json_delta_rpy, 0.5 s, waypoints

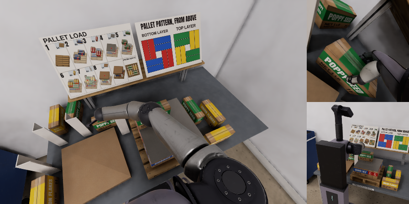R 606 93 95, 0 0 -100, 100 1 0, 51, tips 13 9 105, 17 72 106, 3 73 105, -11 72 102. Base. Head -23 53. Camera 119 -29 787, 56 -24 -80, -39 -92 0

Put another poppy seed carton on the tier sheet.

{"arm": {"position": {"x": -7.8, "y": -8.5, "z": 64.6}, "grip": 0.43, "thumb": {"thumb_x": 2.1, "thumb_y": 36.7, "thumb_z": -10.7}, "index": {"index_x": -0.2, "index_y": -22.4, "index_z": -3.5}, "middle": {"middle_x": 1.0, "middle_y": -13.9, "middle_z": -2.0}, "ring": {"ring_x": 1.1, "ring_y": -6.9, "ring_z": -0.8}}, "base": {"forward": 0.2, "left": 0.0, "turn_left": 0.0}}
